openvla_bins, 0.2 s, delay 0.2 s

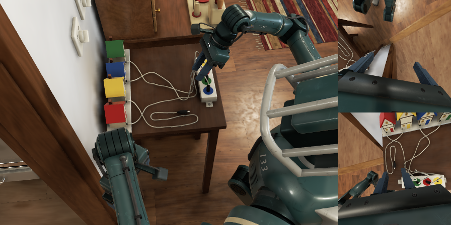R 91 -128 1055, -44 62 65, -21 -77 60, 36. L -91 174 798, 4 53 84, -52 73 -44, 110. Base. Camera 1769, -4 -53 -84

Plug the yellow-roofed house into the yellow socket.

117 145 138 135 153 120 83 128 128 128 128 128 128 255 128 128 128
